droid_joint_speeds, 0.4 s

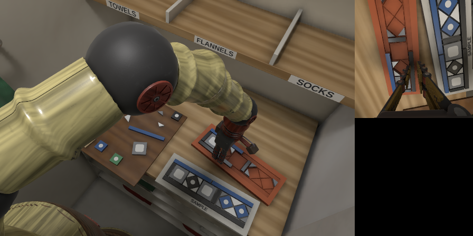R joints 24 32 34 76 1 38 -101, 611 -252 54, 0 1 -100, -97 23 0, 19. Torso joints 263. Base. Camera 193 -290 845, 49 27 -83, 52 -85 3

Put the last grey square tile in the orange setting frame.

[-0.27, -0.36, 0.17, 0.42, -0.01, -0.23, 0.89, 0.55, 0.000, 0.000, 0.000, 0.000]
